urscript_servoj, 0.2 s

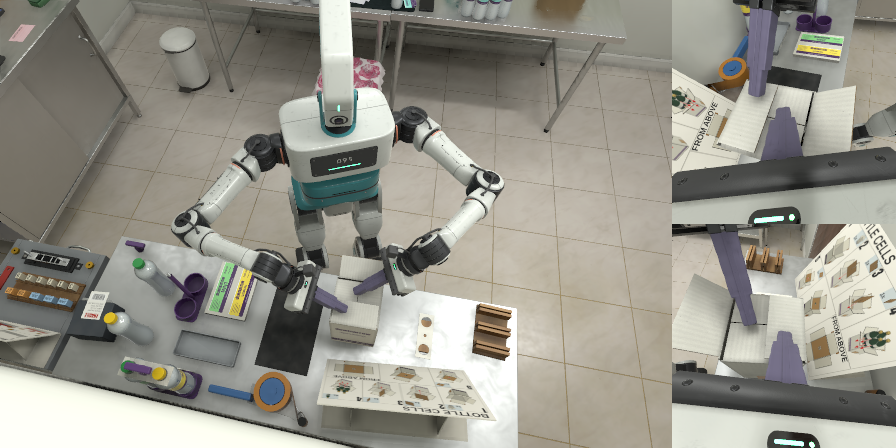R joints 86 50 -70 99 -79 64 -15, 552 -102 234, 32 63 -70, 89 -46 0, 0. L joints 91 28 -76 83 -65 67 -37, 513 -43 233, -1 -71 -71, -100 1 0, 0. Torso joints 370. Base. Camera 875 -165 1315, -47 8 -88, 22 98 -2
servoj([1.5014, 0.8729, -1.2159, 1.7275, -1.3707, 1.1097, -0.2649]) # right
rq_move(255) # right
servoj([1.5853, 0.4815, -1.3302, 1.4511, -1.1313, 1.1738, -0.6474]) # left
rq_move(255) # left
set_torso([0.370])
set_base([0.000, 0.000, 0.0000])

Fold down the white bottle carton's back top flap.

servoj([1.5015, 0.8686, -1.2178, 1.7206, -1.3708, 1.1137, -0.2679]) # right
servoj([1.6500, 0.5145, -1.2884, 1.4579, -1.0898, 1.2440, -0.6162]) # left
set_base([0.000, 0.000, 0.0004])
